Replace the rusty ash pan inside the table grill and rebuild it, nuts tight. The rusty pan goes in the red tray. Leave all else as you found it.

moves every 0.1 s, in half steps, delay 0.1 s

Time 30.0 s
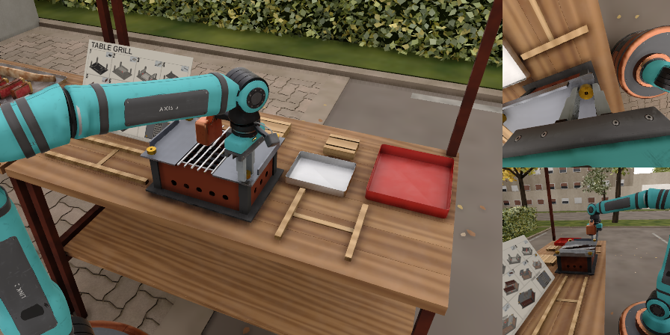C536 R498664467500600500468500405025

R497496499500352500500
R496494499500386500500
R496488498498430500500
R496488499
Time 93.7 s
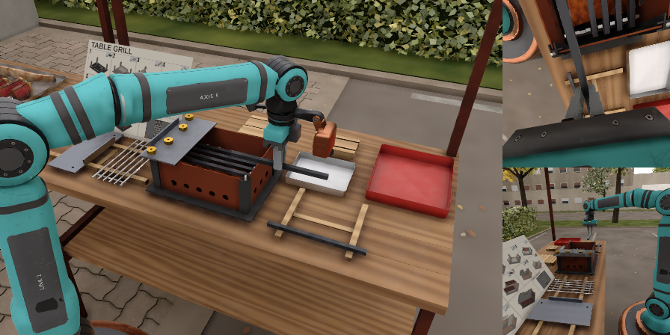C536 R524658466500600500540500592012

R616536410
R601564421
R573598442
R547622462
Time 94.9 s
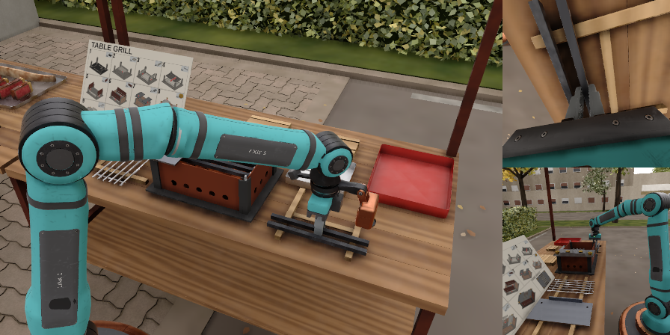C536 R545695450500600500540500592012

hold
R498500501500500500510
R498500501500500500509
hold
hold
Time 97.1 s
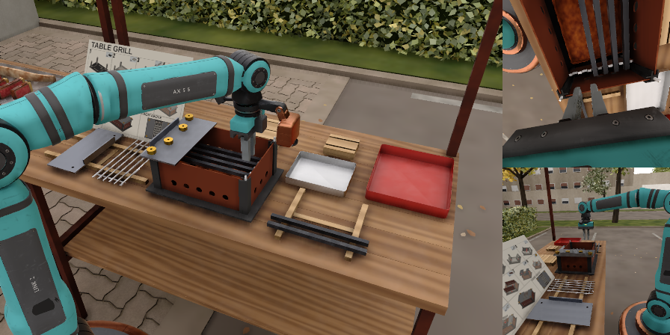C536 R494660487501600499540501592018

R386520578
R413536560
R442552538
R469550520
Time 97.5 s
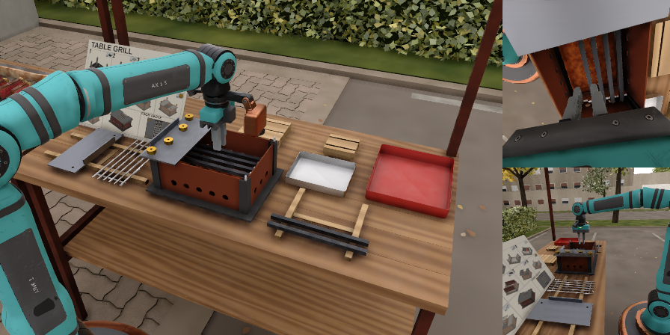C536 R477663499501600499540501592018

R486534508
hold
hold
hold
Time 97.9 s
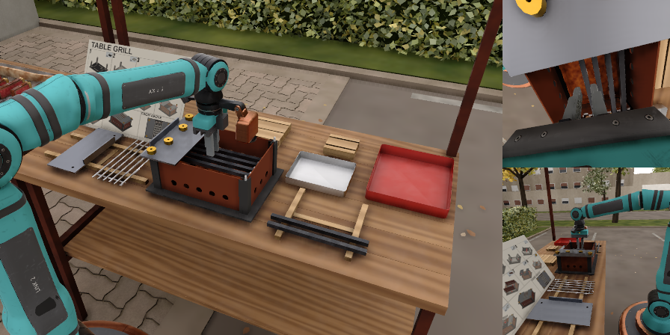C536 R475669500500600499540501592018

hold
R499514498
R499530498
R499548498500502500500
R499558498
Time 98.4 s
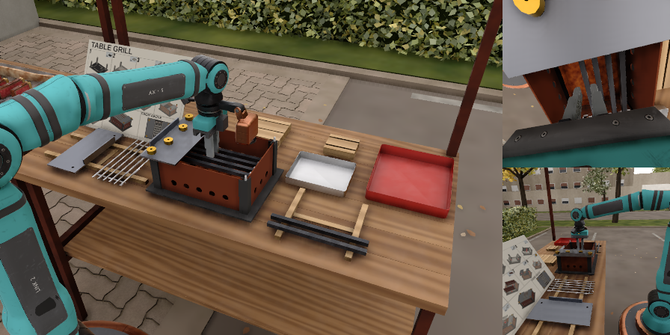C536 R474672500500600499540501592018

R499558498
R497552497
R497534499
R497516499502500499483
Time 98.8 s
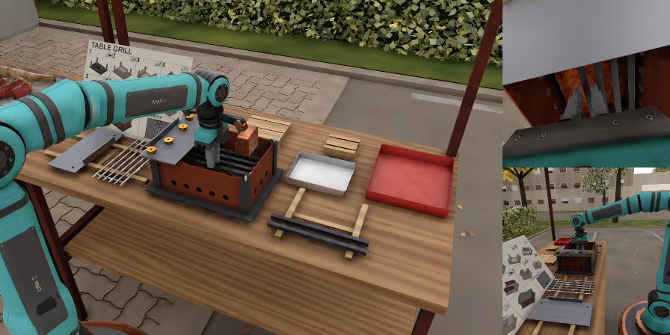C536 R474681500500600499541501591018

R499504498
hold
hold
R499496498
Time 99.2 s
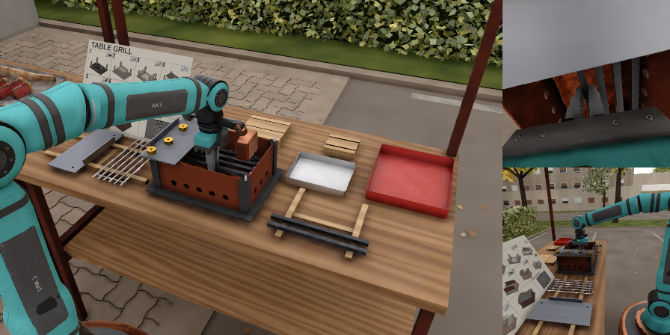C536 R474682500500600500541500591012

R499486498499500498500
R499472498498500495500
R499454498491500480500
R499440498485500467500
R500440500483500462500
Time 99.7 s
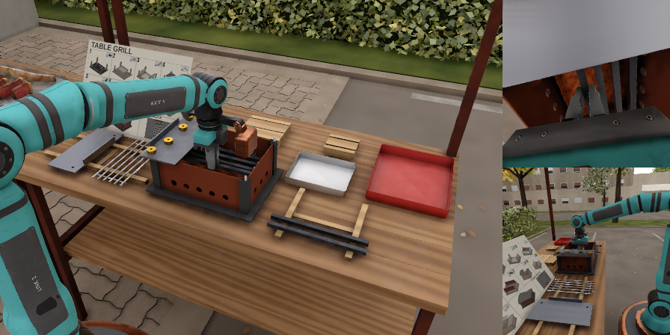C536 R474678500505600498541500591012

R500448500485498465500
R500466500489498476500
hold
R499492498
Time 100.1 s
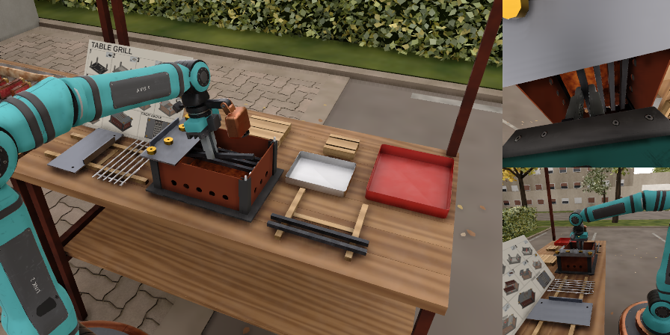C536 R475671500523597490540500592012

hold
hold
R518490490
R540482481
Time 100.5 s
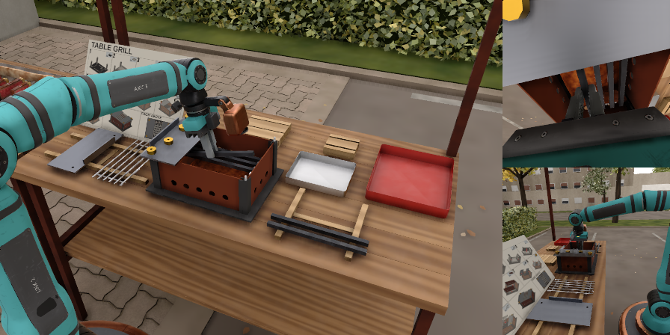C536 R475671500524597489540500592012

R569472468
R591464458501500502500
R606458452503500507500
R613456449507500517500
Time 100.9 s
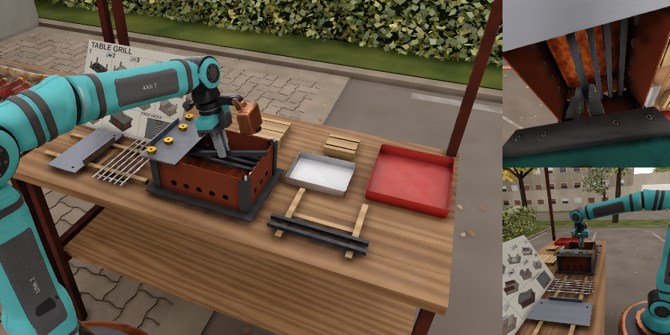C536 R487666495522597490540500592012

R616456445512502528500
R619458442515502535500
R624464433514500533500
R628472424512500523500
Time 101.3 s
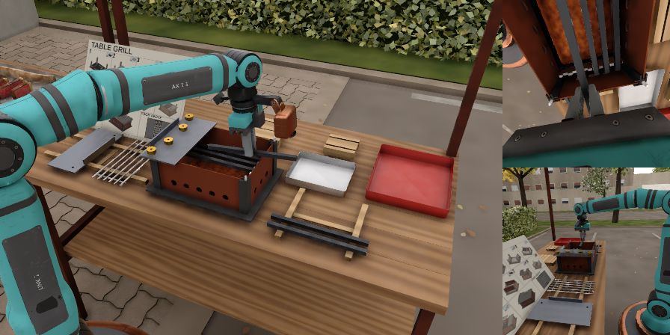C536 R506660486506600497540501592012

R630482414
R630492408
R629500405500500500500
R627512405
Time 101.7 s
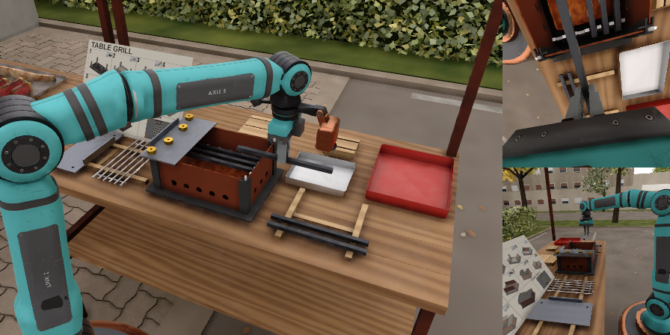C536 R527659473500600501540500592012

R616536412
R602564425
R575598446
R548622464
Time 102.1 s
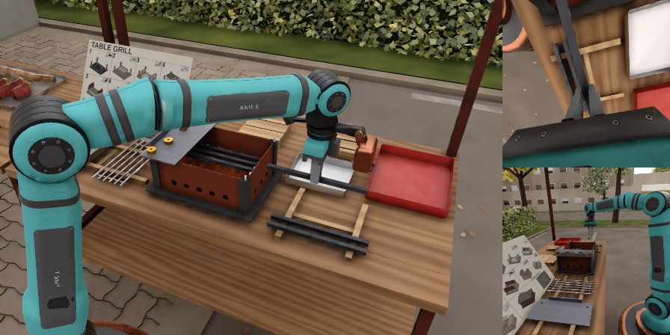C536 R544667460500600500540500592012

R522636481
R508636492
R497616499
R496588500
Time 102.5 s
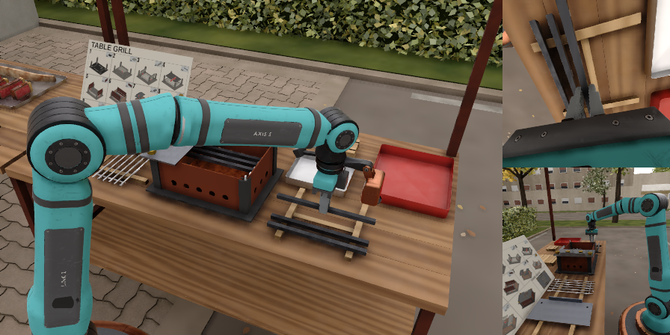C536 R548689458500600500540500592012

R496550500
hold
hold
hold
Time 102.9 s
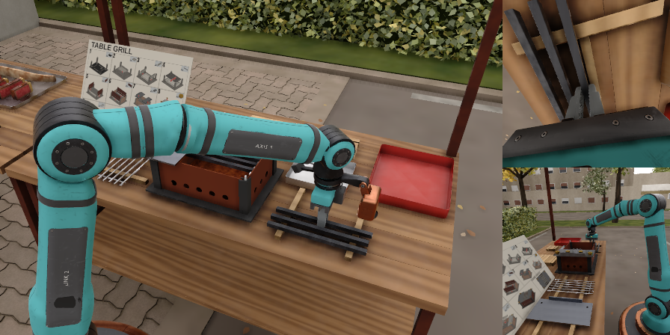C536 R547695458500600500540500592012

R496500502500500500510
R498500501500500500509
hold
hold
R497494499
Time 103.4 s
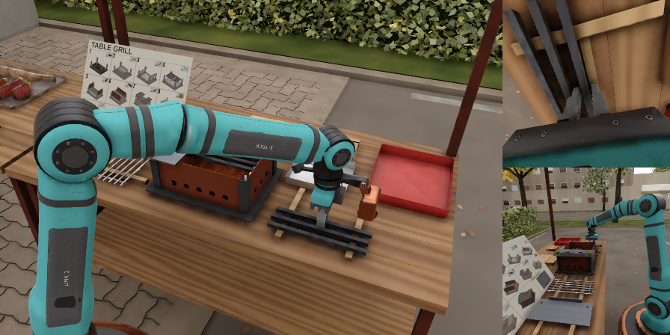C536 R548695458500600500540500592021

R496476500
R495452502
R484426509
R469410520500500500497
R441406539
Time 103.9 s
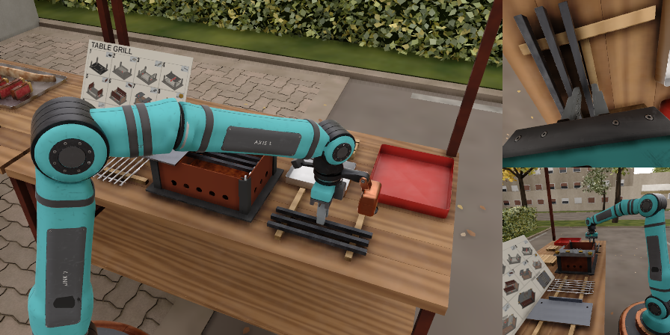C536 R547688458500600500540500592020

R416408556
R396410572
R385412576
R380416581
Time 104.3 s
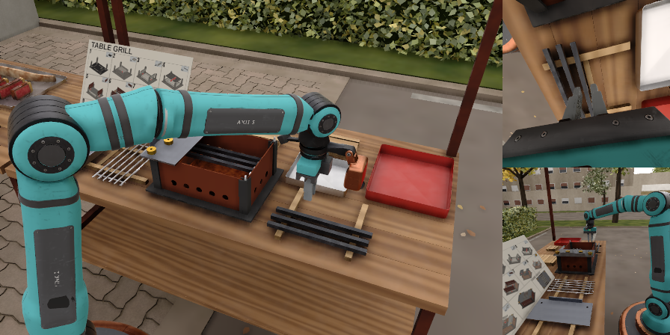C536 R534674467500600500540500592018

R377424582
R372436587
R369452590
R364470592
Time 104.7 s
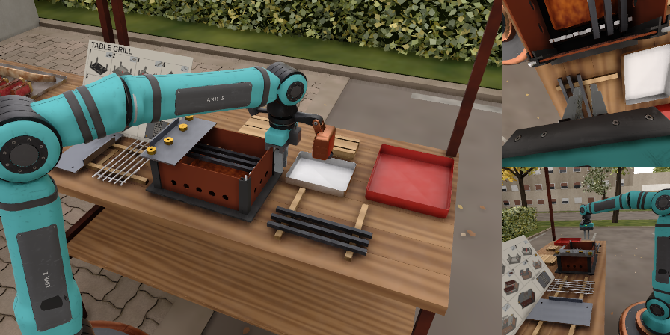C536 R515663480501600499540500592018

R362484593
R360492594
R364500592
R377512582
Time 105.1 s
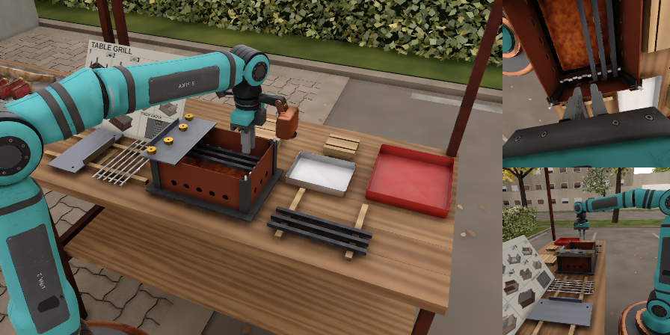C536 R494660495501600499540500592018

R397530569
R429546548
R457554527
R480544513
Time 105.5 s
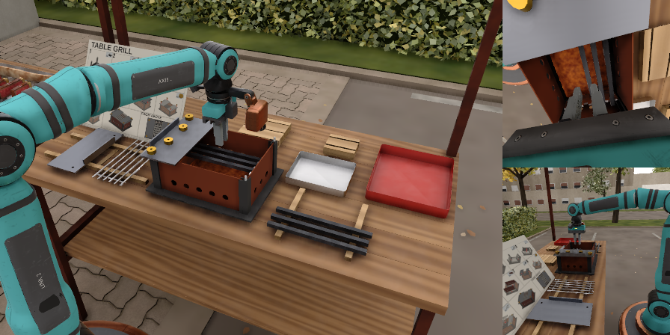C536 R479665505501600499540500592018

hold
hold
hold
R499498498
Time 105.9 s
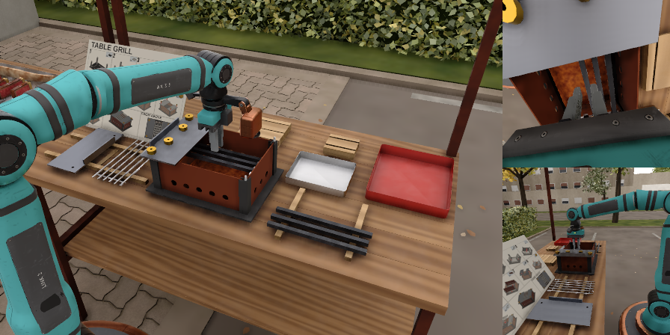C536 R477669507500600500540500592018

hold
R499506498
R499520498
R499538498
R499552498500502500500
R499558498
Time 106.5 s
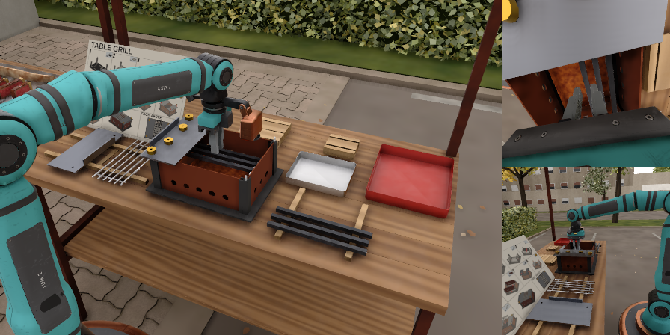C536 R477673507500600500540500592018

R499556498
R499542498
R499524498
R499508498502500499483
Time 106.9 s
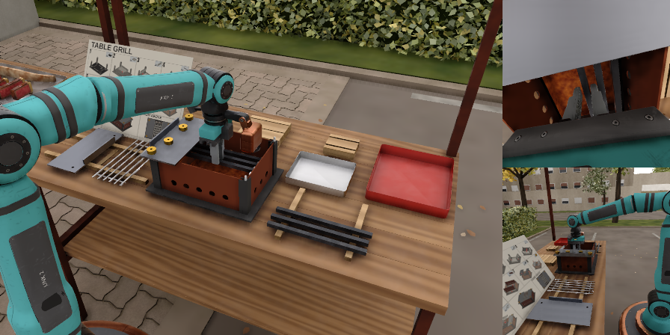C536 R477681507500600500541500591018

hold
hold
hold
R499492498
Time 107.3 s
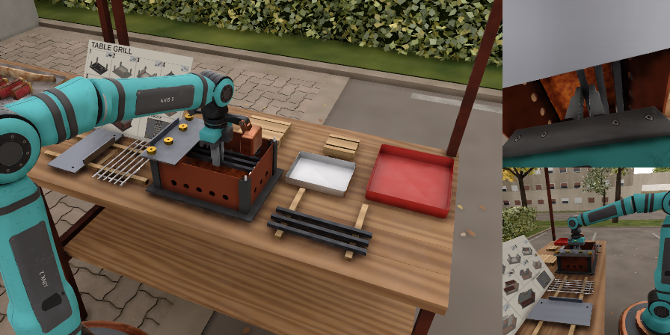C536 R477682507500600500541500591012

R499480498499500498500
R499462498494500487500
R499446498488500473500
R499438498483500462500
R500444500483498462500
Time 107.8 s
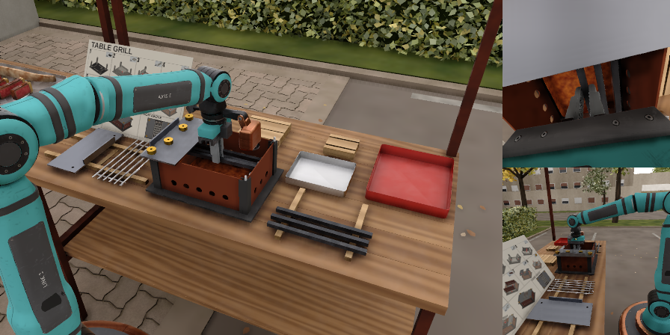C536 R477677506508600496541500591012

R500456500487498471500
hold
hold
hold
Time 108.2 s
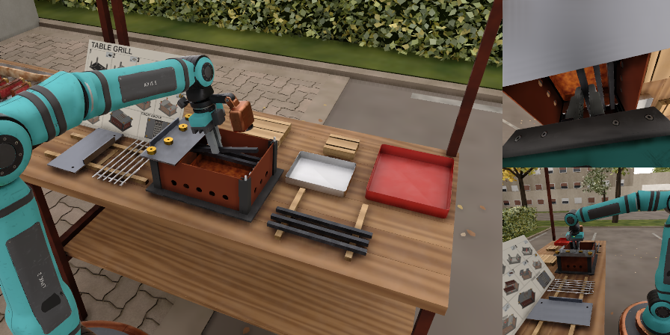C536 R477671507523597490540500592012

hold
R518490490
R540482481
R569472468
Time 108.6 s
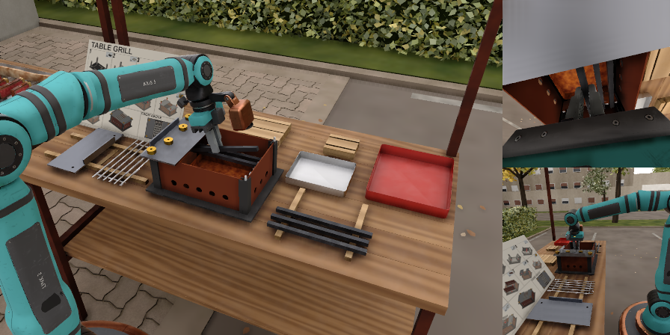C536 R479670506523597490540500592012

R591464458
R606458452503500507500
R613456449506500515500
R617456447512502528500
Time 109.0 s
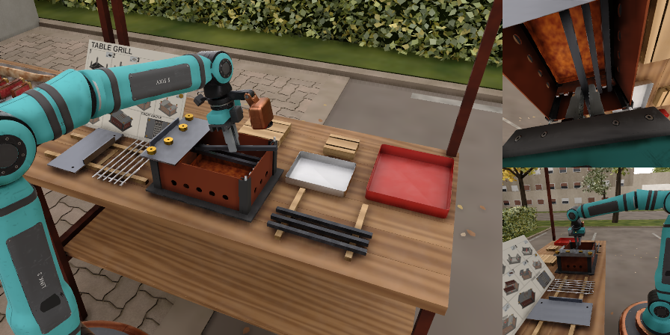C536 R495665499520598491540500592012

R619458442515502535500
R624464433514502533500
R628474424510500524500
R631484416507500512500
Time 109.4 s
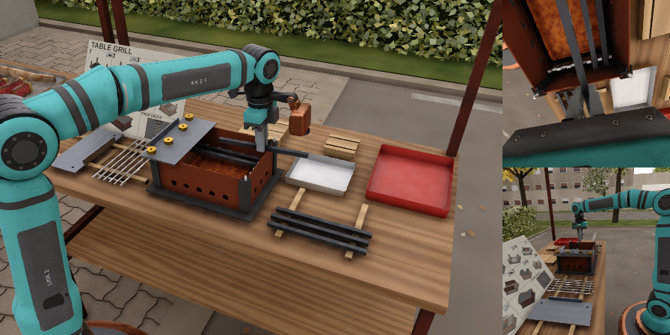C536 R514659490502600499540500591012

R631492411
R633500409
R628510409
R620534415
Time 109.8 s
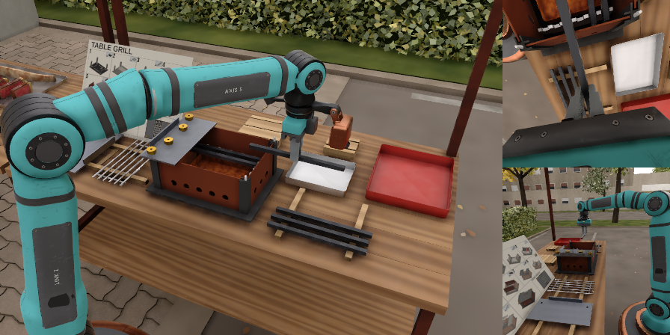C536 R535659476500600501540499592012

R603562426
R574598445497500499500
R548622466
R523638483
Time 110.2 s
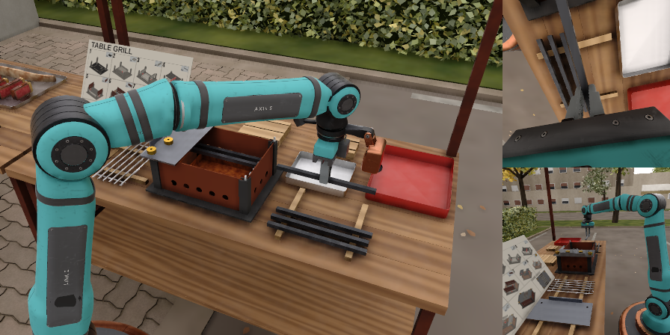C536 R550672466499600500540500592012

R508636492
R499616498
R496586500
R496550500
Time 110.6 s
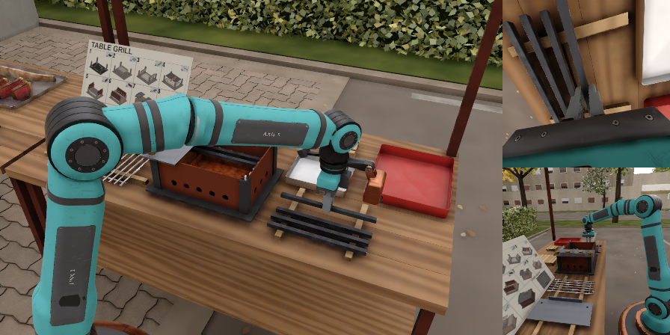C536 R551692465500600500540500592012

hold
hold
hold
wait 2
R496500502500500500510
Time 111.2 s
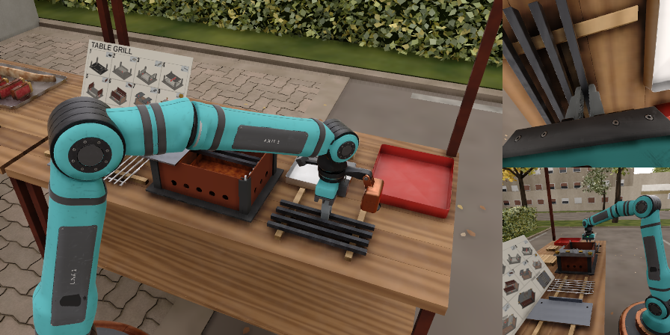C536 R551695465500600500540500592012

R498500501500500500509
hold
hold
R497486499
R497464499
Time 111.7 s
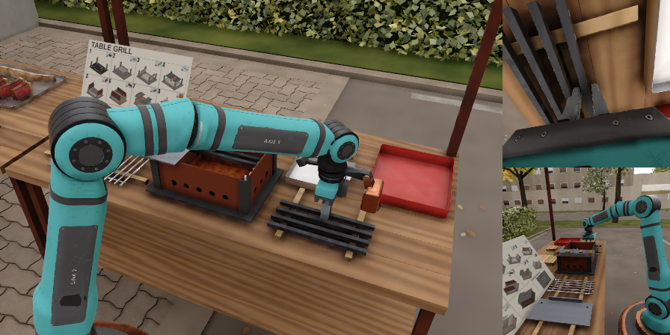C536 R551695465500600500540500592021

R491438504
R477416512
R454408529500500500497
R425406548
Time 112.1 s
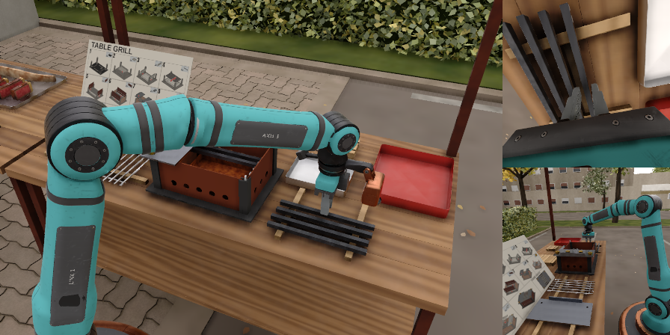C536 R549687466500600500540500592021

R404410564
R388412573
R382414578
R378418580
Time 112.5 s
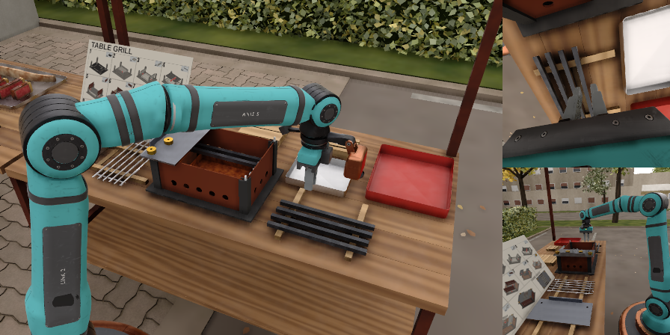C536 R535673475500600499540500591018

R373428584
R370442586
R365460590
R363476591
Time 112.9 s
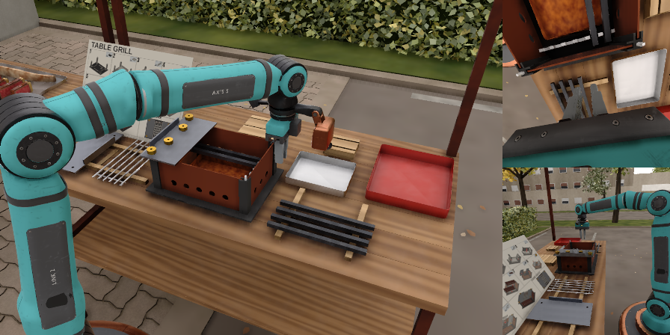C536 R516662489500600499540500592018

R361488592
R359496593
R368506587
R384520575
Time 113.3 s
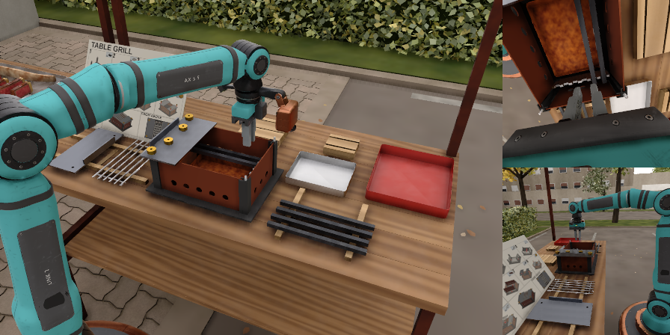C536 R494660503500600499540501591018

R411536557
R444552536
R469550518
R486536508
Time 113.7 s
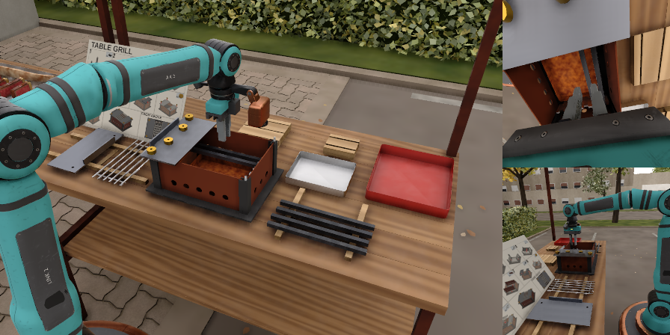C536 R481666512500600499540500592018

hold
hold
hold
hold
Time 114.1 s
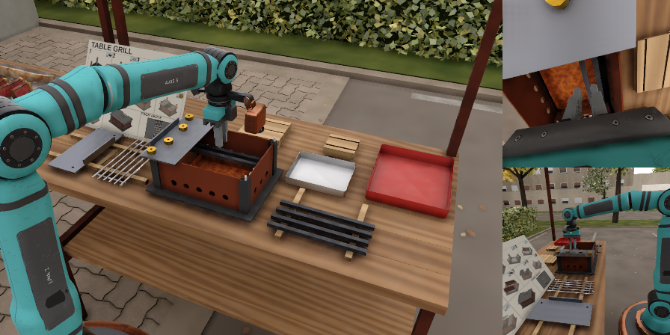C536 R480669513500600500540500592018

R499512498
R499528498
R499546498
R499556498
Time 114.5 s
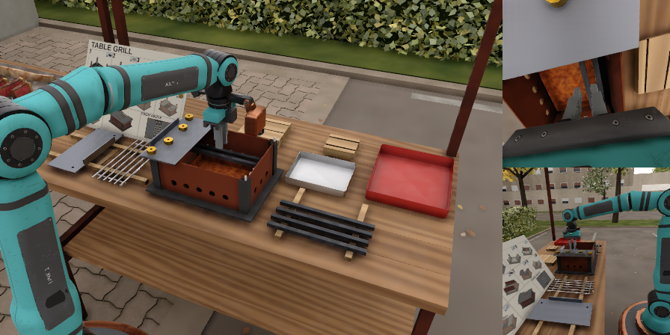C536 R480673513500600500540501592018

R499556498
R498552496502502499500
R499534498
R499518498500502500483
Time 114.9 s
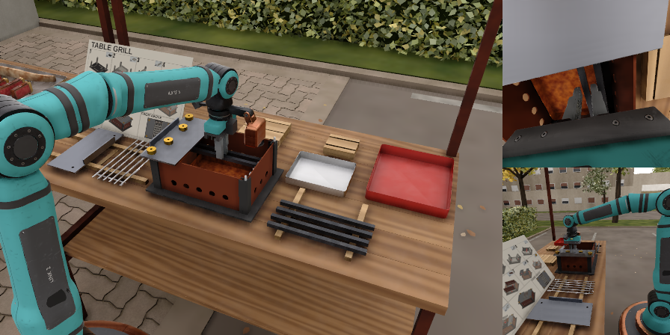C536 R480681513500600500541500591018

R499504498500500500500
R499500498
hold
R499498498
R499488498499500498500
R499474498498500495500
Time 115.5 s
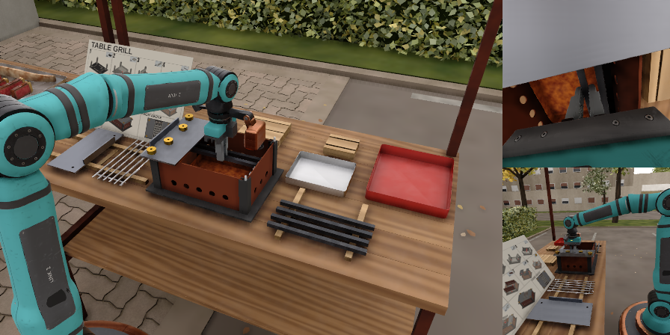C536 R480682513500600500541500591012

R499454498491500480500
R499440498485500467500
R499438498483498462500
R500448500484498465500
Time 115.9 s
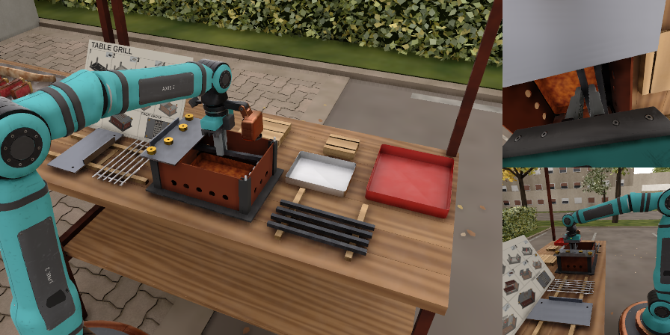C536 R480675513513599494541500591012

R500466500489498476500
hold
hold
hold
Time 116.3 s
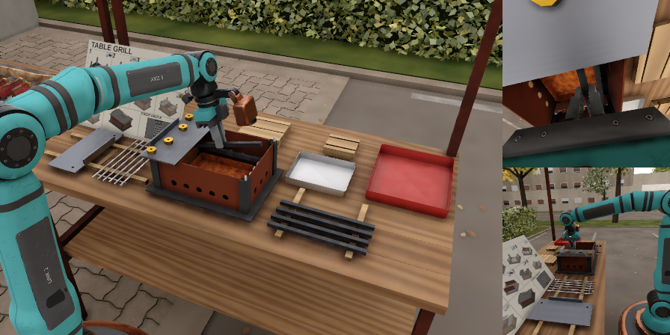C536 R480671513523597489540500592012

hold
R518488490
R540482481
R569472468
R591464458503500501500
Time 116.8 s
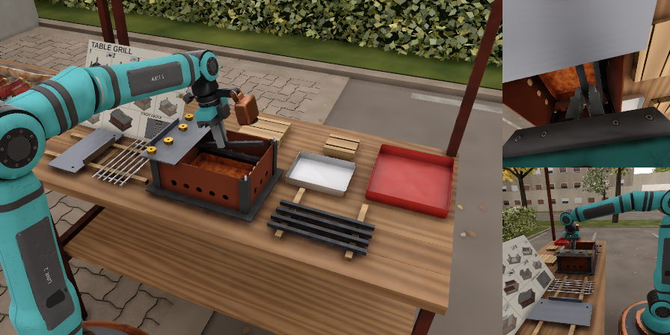C536 R483670511523597489540500592012

R605460450505500507500
R612456447508500514500
R616456445512500528500
R620456444515502535500
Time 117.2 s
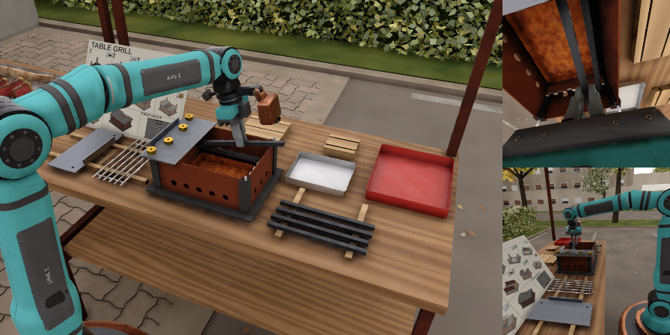C536 R500664504519598492540500592012

R623464438514500533500
R627474427510500524500
R630484419506500513500
R632490412
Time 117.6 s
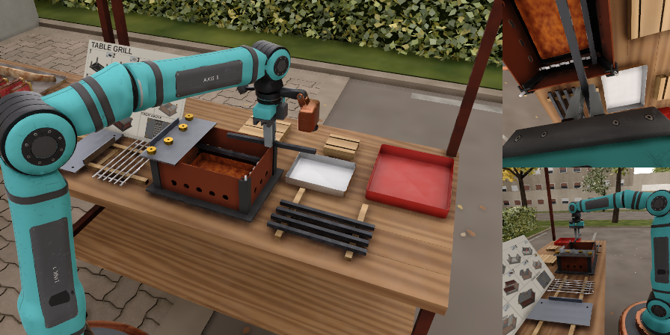C536 R519659494501600500540500592012

R634500411
R632510412
R621536418
R604564428
